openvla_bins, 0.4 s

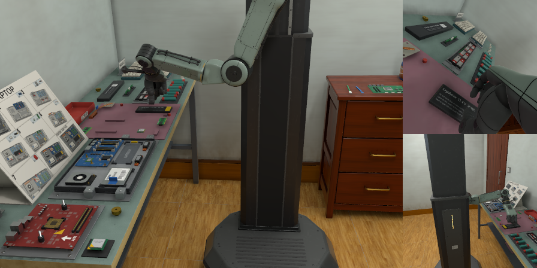R -198 -135 1709, 4 91 42, 12 -42 90, 16, tips 22 32 129, 23 81 131, 8 52 89, -13 48 80. Base. Camera 618, -4 -91 -41

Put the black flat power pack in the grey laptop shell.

123 136 131 128 128 128 80 126 119 134 126 136 133 128 128 128 128 128 128 128 128 128
